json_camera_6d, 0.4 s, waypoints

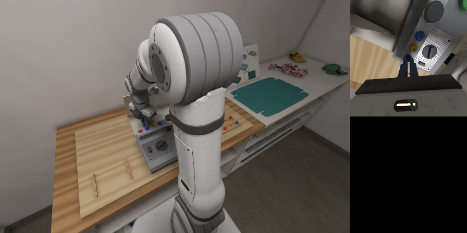R -138 38 672, 1 71 70, 86 35 -37, 5. Base. Camera 660, 0 -73 -69
{"arm": {"position": [-0.138, 0.038, 0.672], "rotation": [0.506, -0.606, 0.614, 0.863, 0.350, -0.365], "gripper": 0.005}, "base": [0.000, 0.000, 0.000]}

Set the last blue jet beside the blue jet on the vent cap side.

{"arm": {"position": [-0.138, 0.028, 0.663], "rotation": [0.505, -0.605, 0.615, 0.863, 0.350, -0.364], "gripper": 0.008}, "base": [0.000, 0.000, -0.001]}
